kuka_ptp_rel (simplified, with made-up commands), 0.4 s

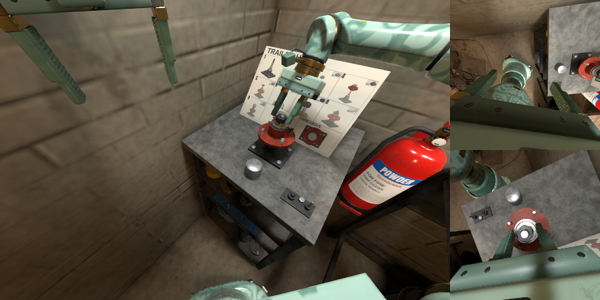R joints 124 47 -111 80 -84 106 -122, 533 -254 163, -19 36 -91, 89 46 0, 44. L joints 147 25 -96 96 -90 122 -132, 406 82 344, 2 -1 -100, 30 -95 1, 110. Torso joints 257. Base. Camera 179 -14 431, 67 -12 -73, -17 -98 0

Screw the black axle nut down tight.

R: PTP_REL {A1 3.82, A2 -0.92, A3 -1.93, A4 7.10, A5 -7.67, A6 -2.89, A7 8.43}
L: PTP_REL {A1 0.00, A2 0.05, A3 0.00, A4 0.04, A5 0.00, A6 -0.01, A7 -0.01}
